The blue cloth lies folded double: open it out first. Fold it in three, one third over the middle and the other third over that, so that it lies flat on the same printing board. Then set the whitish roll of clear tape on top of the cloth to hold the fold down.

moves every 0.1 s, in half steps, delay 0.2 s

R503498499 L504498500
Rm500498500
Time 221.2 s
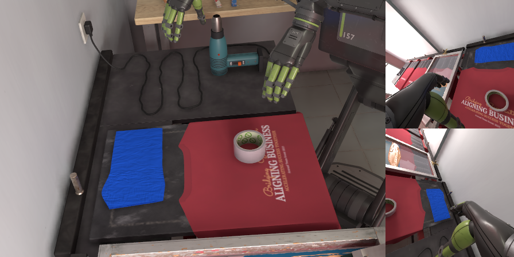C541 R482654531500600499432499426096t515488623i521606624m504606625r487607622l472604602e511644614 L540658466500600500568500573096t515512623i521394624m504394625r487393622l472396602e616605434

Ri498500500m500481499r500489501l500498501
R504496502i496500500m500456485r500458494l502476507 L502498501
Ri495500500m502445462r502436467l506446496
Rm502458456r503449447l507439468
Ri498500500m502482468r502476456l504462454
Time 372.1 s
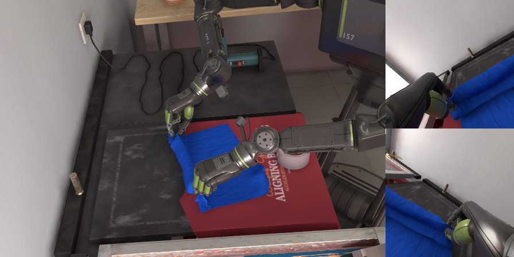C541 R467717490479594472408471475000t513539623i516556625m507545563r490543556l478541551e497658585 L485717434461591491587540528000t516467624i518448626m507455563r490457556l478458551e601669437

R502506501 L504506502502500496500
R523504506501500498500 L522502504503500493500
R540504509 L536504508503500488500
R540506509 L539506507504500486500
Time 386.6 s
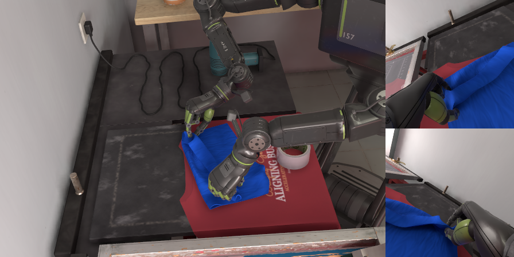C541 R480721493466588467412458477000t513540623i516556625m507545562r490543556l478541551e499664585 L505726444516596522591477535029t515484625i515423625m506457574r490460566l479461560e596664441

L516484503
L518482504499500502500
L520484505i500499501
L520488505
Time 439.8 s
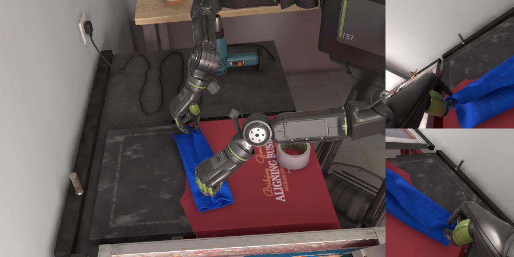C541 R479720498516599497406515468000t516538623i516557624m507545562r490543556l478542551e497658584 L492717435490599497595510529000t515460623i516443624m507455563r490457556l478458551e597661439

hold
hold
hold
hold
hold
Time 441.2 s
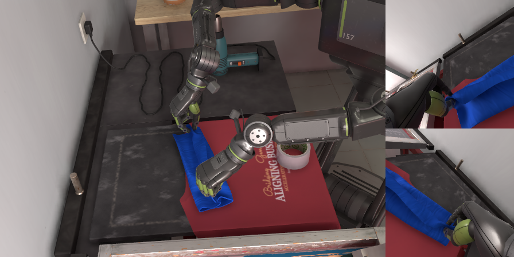C541 R478720499516599497406514468000t516538623i517557624m507545562r490543556l478542551e498657586 L493717434490599497595510529000t515460623i516443624m507455563r490457556l478458551e597662438

L503498497
hold
hold
hold
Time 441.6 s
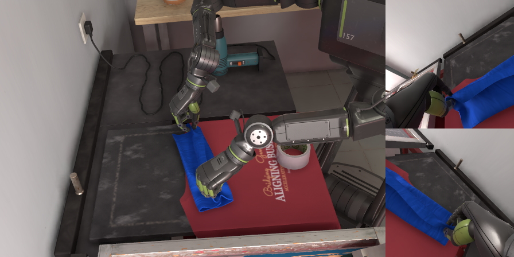C541 R478720499516599497406514468000t516538623i517557624m507545562r490543556l478542551e498657586 L493717433490599497595510529000t515460623i516443624m507455563r490457556l478458551e597661438

hold
hold
Ri501489496
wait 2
R501496503
R502496505e500494504 L504496495
R501498507e500492504 L505496494
R500498509 L506496492
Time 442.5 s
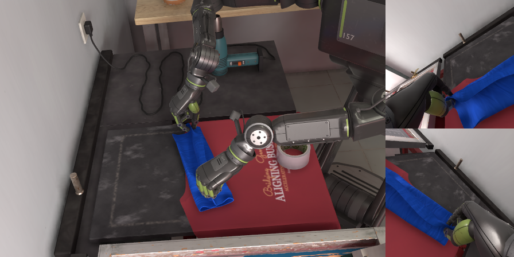C541 R478720500516599497406514468000t516538623i516557624m507545562r490543556l478542551e498657587 L493717433490599497595510528000t515460623i516443624m507455563r490457556l478458551e597661438

R501498507
hold
hold
hold
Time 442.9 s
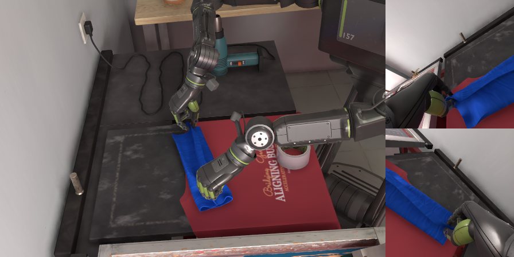C541 R478720501516599497406514468000t516538623i516557624m507545562r490543556l478542551e498656588 L493717432490599497595510529000t515460623i516443624m507455563r490457556l478458551e598661438

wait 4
R494502499501500494500 L495506497
R486506496502502490500 L489516495
R485508495502502490500 L486520496
R486508496502500490500 L489520495
R490508498502500492500 L491520496
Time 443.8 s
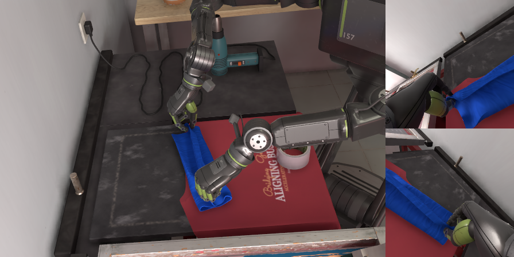C541 R476722501521598498407519469000t516538623i516557624m507545562r490543556l478542551e497657586 L491720431490599497595510529000t515460623i516443624m507455563r490457556l478458551e594663442

R494508499503500495500 L493516497
R498506499502500496500 L498510499
hold
hold
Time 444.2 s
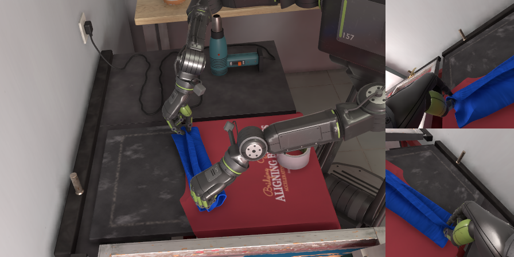C541 R474724500527596499408525469000t516538623i516557624m507545562r490543556l478542551e497657584 L488724430490599497595510529000t515460623i516443624m507455563r490457556l478458551e591665446

hold
hold
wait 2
R506486501501500503500 L511480505
R513476501502498505500 L518464508500502500500
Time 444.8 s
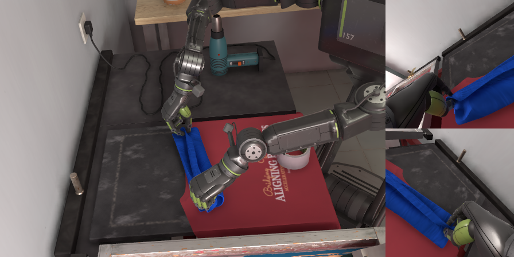C541 R473724500527596499408526469000t516538623i516557624m507545562r490543556l478542551e497657584 L488724430490599497595510529000t515460623i516443624m507455563r490457556l478458551e591665447

R517470501500498509500 L525458507
R521470503500498509500 L529458509500502500500
R524474505498498508500 L533462511498504499500
R526478505498500508500 L536468512499504497500
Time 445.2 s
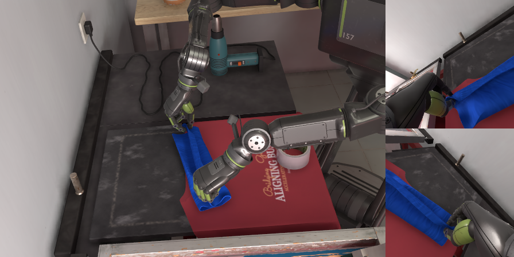C541 R476719500522598500407521468000t516538623i516557624m507545562r490543556l478542551e497656585 L492717432490599497596511527000t515460623i516443624m507455563r490457556l478458551e597661438

R528480506498500508500 L540472514
R532484508498500508500 L542476513503502499500
R536488508496500509500 L545482512503502497500
R537492510496500509500 L546488515502502496500
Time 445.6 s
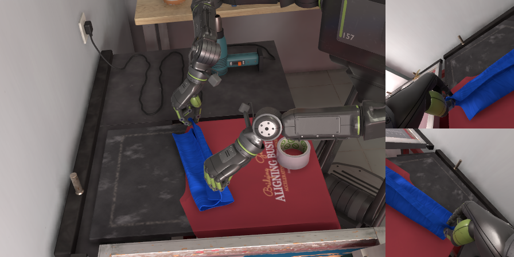C541 R482715502516599498406514468000t516538623i516557624m507545562r490543556l478542551e498655588 L500711434491600497596510525000t515460623i516443624m507455563r490457556l478458551e604657430

R537496510498500508500 L546494515502504496500
R537500510498500508500 L544498514502504496500
R535504510498500508500 L542502510
R531504510497500505500 L535504510502504496500
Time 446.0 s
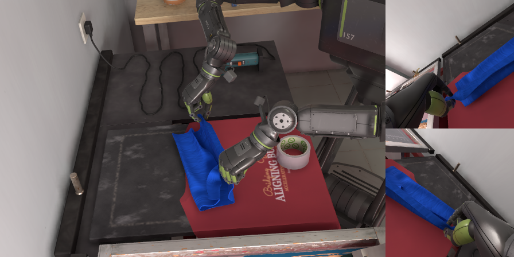C541 R489715504509600496406507468000t516538623i516557624m507545562r490543556l478542551e499655590 L510710437493600498597507523000t515460623i516443624m507455563r490457556l478458551e612656425

R519502507498500504500 L522504506
hold
hold
L502498501
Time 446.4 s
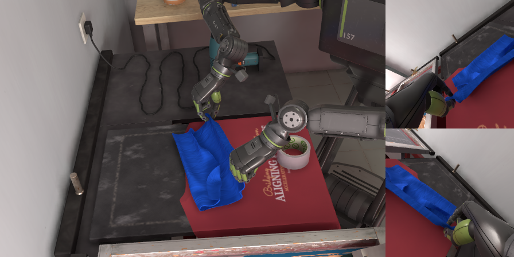C541 R493716505506600495405504468000t516538623i516557624m507545562r490543556l478542551e499656591 L515710439495600499597505522000t515460623i516444624m507455563r490457556l478458551e615656423

hold
R503496499
hold
R503498499
R503498499
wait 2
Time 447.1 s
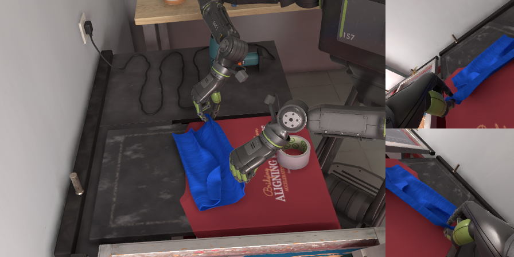C541 R493716505506600495405504468000t516538623i516557624m507545562r490543556l478542551e499656591 L515711439495600499598505522000t515460623i516444624m507455563r490457556l478458551e615656423

R496476500498498504500 L496478500498500504500
R488454497499498506500 L487456500497498505500
R484440497498496508500e498476504 L480440500498498508500e487482505
R481434498498496510500 L477434498498498508500e489484506
R482428496498496510500 L477430498498498508500e486474507
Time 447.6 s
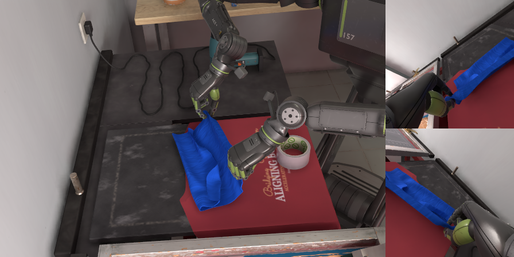C541 R491711504504600494406502467000t516539623i516557624m507545562r490543556l478542551e499655591 L513706439493600498597507522000t515460623i516444624m507455563r490457556l478458551e614654423

R483426494498496510500 L478426499498498508500e486468507
R482428496 L481428498
R483428494499498502500 L485426495499500502500
R485426495 L486426496
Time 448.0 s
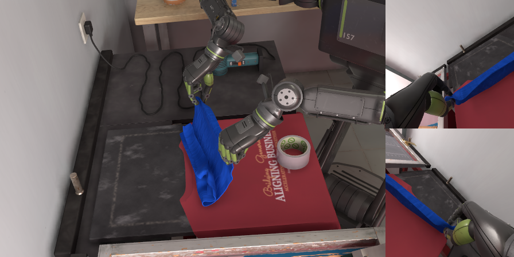C541 R486694503496600493407494464000t516539623i516557624m507545562r490543556l478542551e499649593 L506690438487599497596514524000t515460623i516443624m507455563r490457556l478458551e610647425

R489426495 L489426495
R495426497 L495426497
R501424498 L502424501501500498500
R506424501502500496500 L508424502503500495500
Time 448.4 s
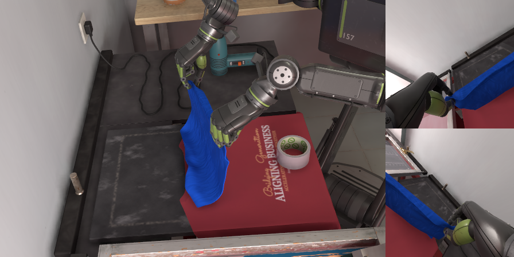C541 R482678502496600492407493463000t516539623i516557624m507545562r490543556l478542551e498645591 L503674437487599496596514523000t515460623i516443624m507455563r490457556l478458551e607639427

R514426502501500494500 L514426504502500492500
R523430506501500494500e498472486 L523430508502500490500
R533436511502500492500e500468487 L533434511502498490500
R544448514500500491500e501478494 L546448515502500492500
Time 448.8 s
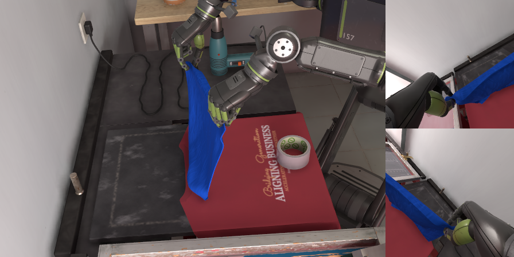C541 R483664503499600493407496463000t516539623i516557624m507545562r490543556l478542551e498641588 L504660438490600497597510523000t515460623i516443624m507455563r490457556l478458551e606632430

R556464517499500488500 L558464518502500492500
R564478518499500488500 L564478518503500495500
R566490519499500488500 L566490519502500496500
R561498519499500488500 L564498518503500495500
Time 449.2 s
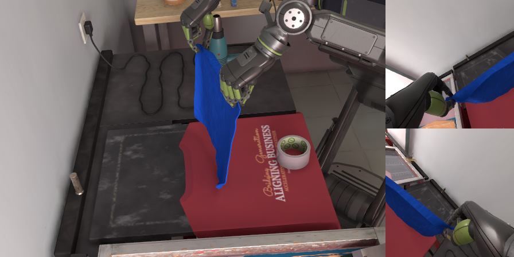C541 R493653506506600493407503463000t516539623i516557624m507545562r490543556l478542551e498636587 L514649441497600498597503524000t515460623i516444624m507455563r490457556l478458551e610625429

R555498519501500489500 L557498520503500495500
R552498517500500491500 L551500519502500496500
R548500515499500493500 L548500515500500496500
R541500512498500495500 L541500512
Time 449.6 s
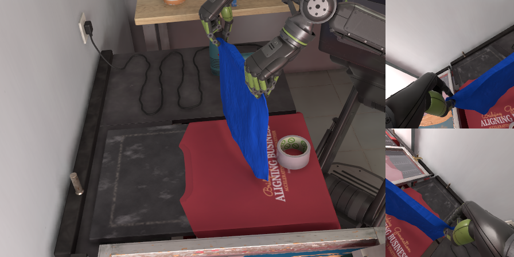C541 R506652510514599492408510463000t516538623i516557624m507545562r490543556l478542551e498636588 L527648445500600500597500524000t515460623i516444624m507455563r490457556l478458551e619624424

R531498510500500496500 L531500510502500496500
R517498506 L520500505
hold
hold
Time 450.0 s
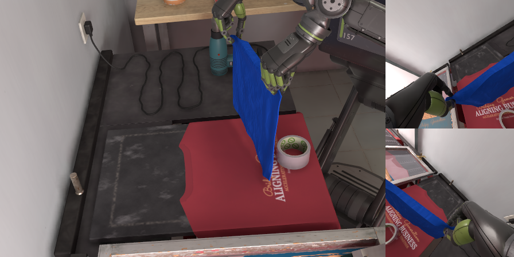C541 R515653513518598491408513463000t516538623i516557624m507545562r490543556l478542551e498635589 L536648448503600500597497524000t515460623i516444624m507455563r490457556l478458551e624623421

hold
hold
R504498500
hold
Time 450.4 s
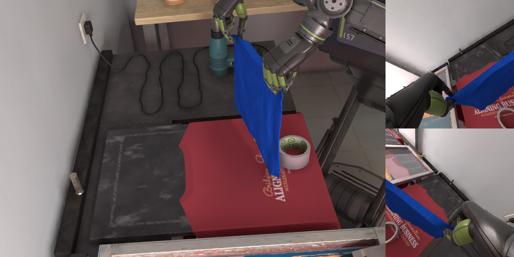C541 R515653513518598491408514463000t516538623i516557624m507545562r490543556l478542551e498635589 L536648448503600500597497524000t515460623i516444624m507455563r490457556l478458551e624623421

hold
hold
hold
hold
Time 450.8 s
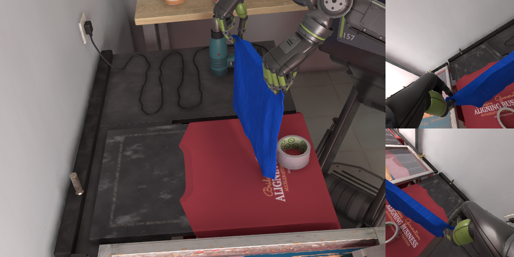C541 R515653513518598491408514463000t516538623i516557624m507545562r490543556l478542551e498635589 L536648448503600500597497524000t515460623i516444624m507455563r490457556l478458551e624623421

hold
hold
hold
hold
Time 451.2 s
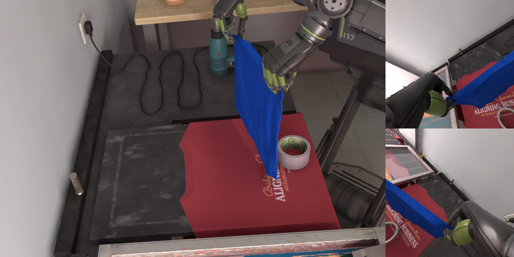C541 R515653513518598491408514463000t516538623i516557624m507545562r490543556l478542551e498635589 L536648448503600500597497524000t515460623i516444624m507455563r490457556l478458551e624623421

hold
hold
hold
hold
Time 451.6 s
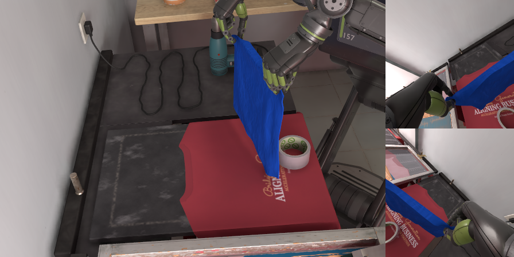C541 R515653513518598491408514463000t516538623i516557624m507545562r490543556l478542551e498635589 L536648448503600500597497524000t515460623i516444624m507455563r490457556l478458551e624623421

hold
hold
hold
hold
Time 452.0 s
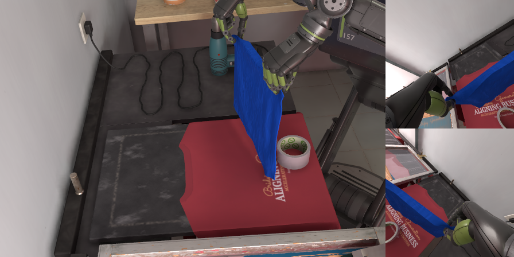C541 R515653513518598491408514463000t516538623i516557624m507545562r490543556l478542551e498635589 L536648448503600500597497524000t515460623i516444624m507455563r490457556l478458551e624623421

hold
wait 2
R503498499 L500486500
R501502498500498500500 L494478499502500501500
R494512495502498501500 L486484496501500503500
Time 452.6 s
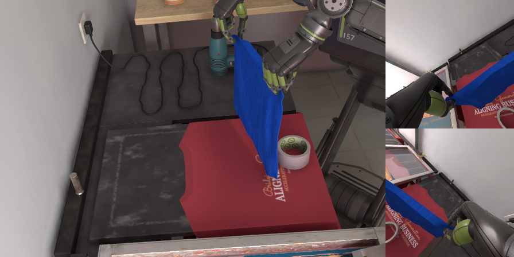C541 R515653513518598491408514463000t516538623i516557624m507545562r490543556l478542551e498635589 L536647448503600500597497524000t515460623i516444624m507455563r490457556l478458551e624623421

R484520491505500504500 L481496493
R476526489504500506500 L477512492498500504500
R472530489503500508500 L474524490499500506500
R467532489503500508500 L468532488499500506500
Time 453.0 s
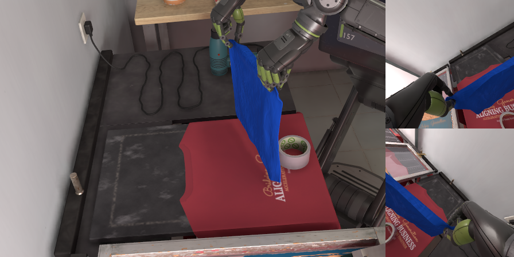C541 R512656511517598493408513463000t516538623i516557624m507545562r490543556l478542551e498636588 L532646447502600501597498524000t515460623i516444624m507455563r490457556l478458551e622622423

R465532486505500509500 L464532488497500505500
R462532487505500509500 L462534487497500507500
R461532484502498510500 L460532486498500508500
R460532486500500509500 L460532486499500506500
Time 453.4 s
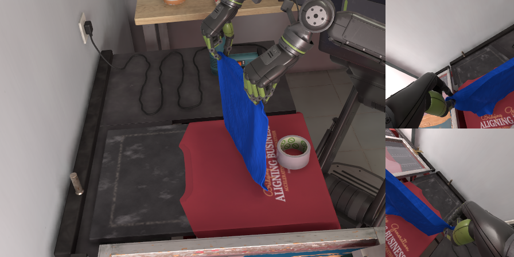C541 R503665508510599497408508463000t516538623i516557624m507545562r490543556l478542551e498640588 L522654444497600499597503524000t515460623i516444624m507455563r490457556l478458551e617628423

R460530486501500507500 L462530487499500506500
R466528489499500506500e501506507 L466528487497500505500
R472522489499500506500 L472522489497500505500
R485510495 L485510495
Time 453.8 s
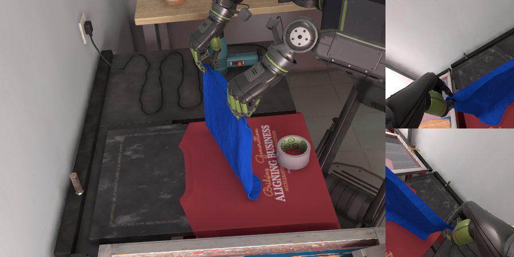C541 R493673505505600498407504463000t516539623i516557624m507545562r490543556l478542551e498643589 L513662441493600499597507523000t515460623i516444624m507455563r490457556l478458551e612632425

R498502499499500502500 L498502499
L504496500499500502500
hold
hold
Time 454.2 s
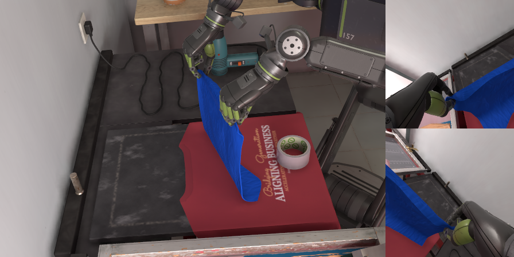C541 R490674505503600497407502463000t516539623i516557624m507545562r490543556l478542551e498643589 L511663440492600498597509523000t515460623i516444624m507455563r490457556l478458551e611633426

L503498499
R503498499 L501500498
R491510496499500502500 L491510496500500504500
R477522492500500504500 L477522492499500506500
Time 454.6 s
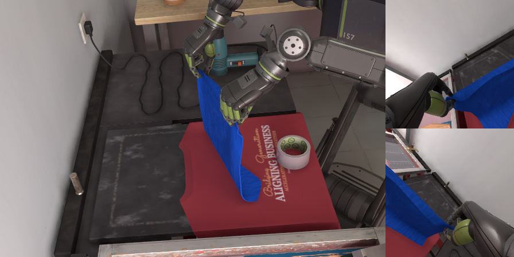C541 R490674504503600497407502463000t516539623i516557624m507545562r490543556l478542551e498643589 L510663440492600498597509523000t515460623i516444624m507455563r490457556l478458551e611633426

R467530489499500506500 L469532490498500508500
R464534488498500508500 L466536489498500510500
R463534490498502508500 L466536487498500510500
R466532489498502508500 L466534487498500510500
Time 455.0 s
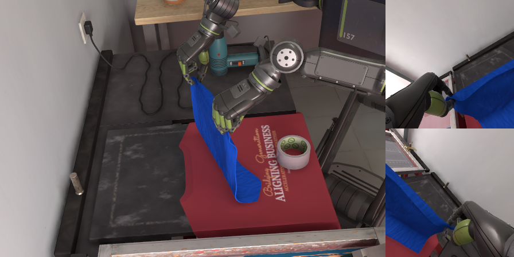C541 R484680502500600497407499463000t516539623i516557624m507545562r490543556l478542551e498645589 L504669438487599497596513523000t515460623i516444624m507455563r490457556l478458551e609637427

R466532489498500508500 L466534487498500510500
R464534488498500508500 L464536488498500510500
R464536488497500507500 L464536488496500509500
R466536489497500507500 L466536489496500509500
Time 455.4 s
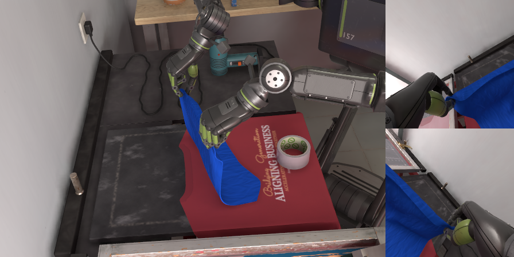C541 R474689499494600496407493463000t516539623i516557624m507545562r490543556l478542551e497649588 L494679435479598496595521523000t515460623i516443624m507455563r490457556l478458551e604644430

R465534490497500507500 L467536489498500510500
R465534490497500507500 L466536487498500510500
R466536489497500507500 L466536487498500510500
R466536489497500507500 L467536489498500510500t501490497e468516531
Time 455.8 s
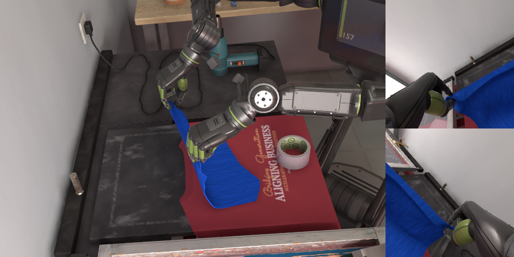C541 R465697497489599494408488464000t516539623i516557624m507545562r490543556l478542551e497652587 L486687432473596494593528522000t515460623i516443625m507455563r490457556l478458551e598650435

R469530490497500505500e497508483 L470530488498498508500
R475524493497500505500e498504490 L476524491498498508500
R485512493 L488514497
L499502497i502512496
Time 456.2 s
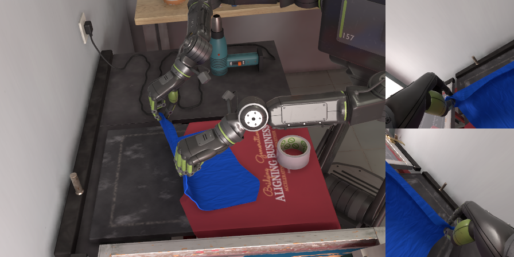C541 R458705494485599492408483464000t516539623i516557624m507545562r490543556l478542551e497654584 L478695430467594493591533523000t515460623i516443625m507455563r490457556l478458551e593653441

hold
R504496502
Lt501489496
Li502512495
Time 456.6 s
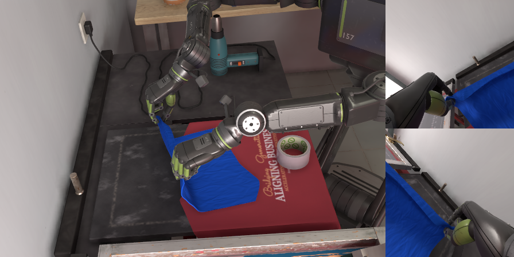C541 R457706494485598492408483464000t516539623i516557624m507545562r490543556l478542551e497654584 L477695429467594492591534523000t515460623i516443625m507455563r490457556l478458551e592654442

hold
R502498501
hold
hold
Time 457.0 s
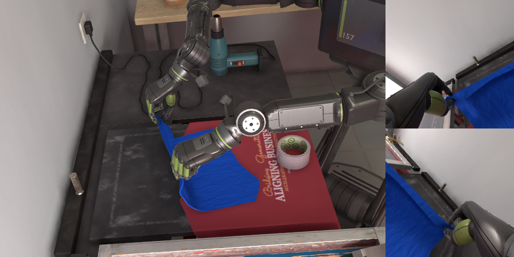C541 R457706494485598492408483464000t516539623i516557624m507545562r490543556l478542551e497654584 L477695429467594492591534523000t515460623i516443625m507455563r490457556l478458551e592654442

hold
R504496502
hold
hold
hold
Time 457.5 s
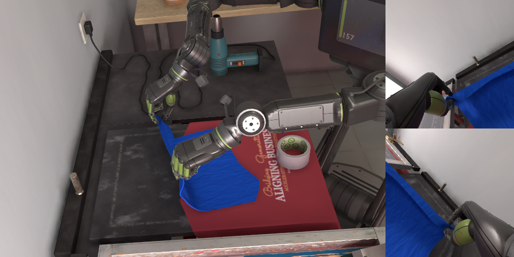C541 R457706494485598492408483464000t516539623i516557624m507545562r490543556l478542551e497654584 L477695429467594492591534523000t515460623i516443625m507455563r490457556l478458551e592654442

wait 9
R492510498499500502500 L502514501499502502500
R482522496500500504500 L499532502498502504500
R478530496500500504500 L501542503498500504500
R481532498498500504500 L504540502498500504500
R492528498500500500500 L513538506498498499500
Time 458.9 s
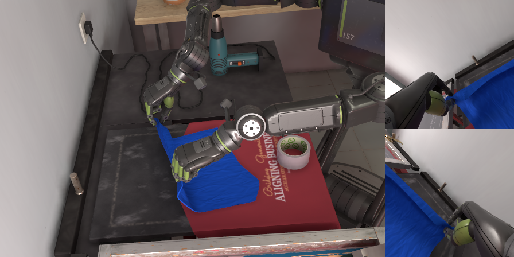C541 R455708494483598492409481464000t516539623i516557624m507545562r490543556l478542551e497655583 L477699430466594492591535522000t515460623i516443625m507455563r490457556l478458551e592656443

R503522499503500495500 L521534507501498494500
R512518503504500491500 L529532509503496488500
R517518506504500491500 L533528509505494485500
R519516507504502491500 L534524511506496483500
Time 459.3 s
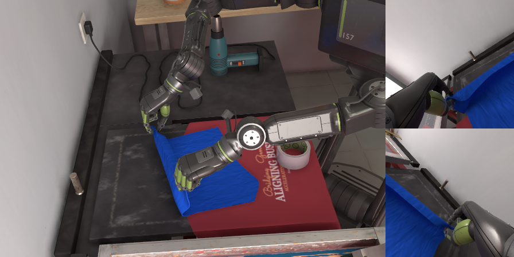C541 R452716493485599493408484464000t516539623i516557625m507545562r490543556l478542551e497658581 L479709430468594492592533523000t515460623i516443625m507455563r490457556l478458551e593661443

R522514506505502489500 L534524511506496483500
R522512506505500489500 L533526509504494482500
R522512504505500489500 L532528508505494480500
R519514502507500490500 L528530511507496481500
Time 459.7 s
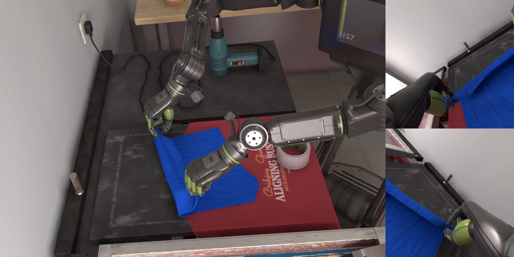C541 R457720494493600496407492464000t516539623i516557624m507545562r490543556l478542551e497659581 L486716433481598494594520528000t515460623i516443625m507455563r490457556l478458551e594661441

R514516502507500490500 L523532508506496483500
R506518501506500492500 L514530504503498488500
R502516501503500495500 L505526503503500493500
R500508500 L504514502502500496500
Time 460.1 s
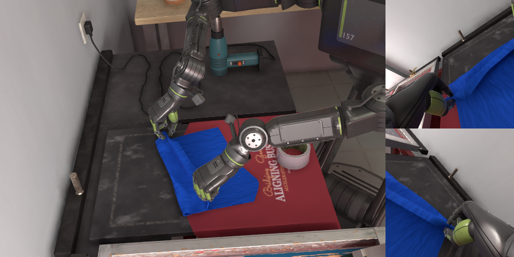C541 R460724495501600501407501464000t516539623i516557624m507545562r490543556l478542551e496660579 L491723434494600497595506531000t515460623i516443625m507455563r490457556l478458551e593663444

L504502502
hold
hold
hold
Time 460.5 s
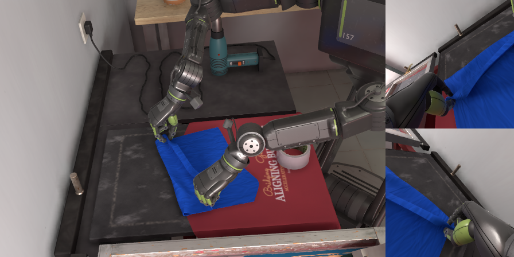C541 R460726495503600501407503464000t516539623i516557624m507545562r490543556l478542551e496660578 L491726435497600499595504531000t515460623i516443625m507455563r490457556l478458551e592664446

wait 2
L502494501
L500480500497500505500
L495466497497498512500
L489462495497500516500
L483466494493504519500
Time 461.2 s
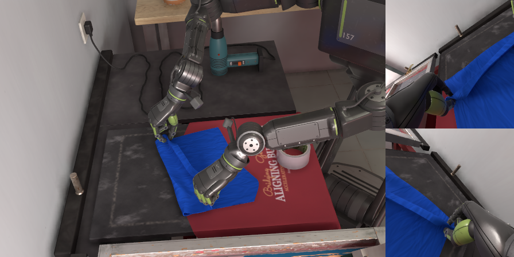C541 R460726495503600501407503464000t516539623i516557624m507545562r490543556l478542551e496660578 L491725435495600498595505531000t515460623i516443625m507455563r490457556l478458551e592663445

L477470492493504521500
L475476493494506522500
L472488489494506523500
L473500487493506521500
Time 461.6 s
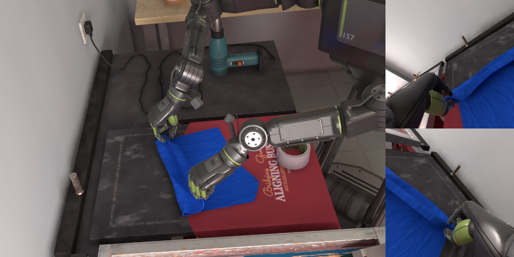C541 R460726495503600501407503464000t516539623i516557624m507545562r490543556l478542551e496660578 L485717432480598494593521529000t515460623i516443625m507455563r490457556l478458551e594662442

L491514496497504507500
L511524501503498495500
L524526505504496486500
L532524508506496483500
